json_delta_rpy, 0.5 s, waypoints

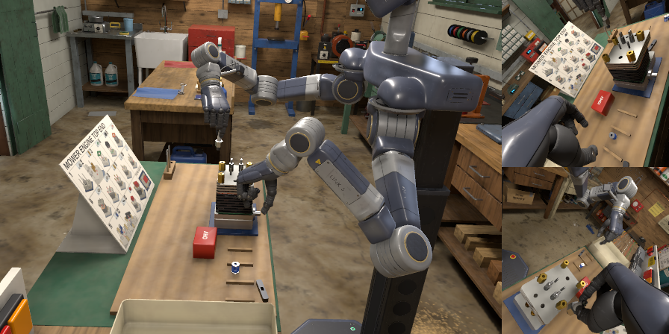R 495 -56 287, 0 0 -100, -34 94 0, 0, tips 15 35 124, 16 54 125, 6 45 63, -10 43 56, -22 41 51. L 395 267 223, 0 0 -100, -82 57 0, 19, tips 14 -24 124, 15 -72 125, 6 -44 74, -10 -40 66, -21 -39 60. Base. Camera 456 1158 722, -4 -91 -41, -100 2 6

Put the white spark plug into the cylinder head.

{"right": {"position": {"x": -47.0, "y": 78.5, "z": -39.3}, "rotation": {"roll": 3.0, "pitch": 1.2, "yaw": 27.1}, "thumb": {"thumb_x": 2.4, "thumb_y": 13.1, "thumb_z": -4.1}, "index": {"index_x": 2.2, "index_y": -12.7, "index_z": -5.2}, "middle": {"middle_x": 0.0, "middle_y": -0.1, "middle_z": -0.2}, "ring": {"ring_x": -0.1, "ring_y": 0.3, "ring_z": -0.2}, "little": {"little_x": 0.8, "little_y": -0.9, "little_z": 0.7}}, "left": {"position": {"x": -0.4, "y": 0.3, "z": 0.2}, "thumb": {"thumb_x": 0.2, "thumb_y": 0.0, "thumb_z": 0.0}, "index": {"index_x": -0.2, "index_y": 0.3, "index_z": 0.5}, "middle": {"middle_x": 0.2, "middle_y": 0.0, "middle_z": -0.1}, "ring": {"ring_x": -0.2, "ring_y": 0.1, "ring_z": 0.1}, "little": {"little_x": 0.2, "little_y": 0.1, "little_z": 0.2}}}
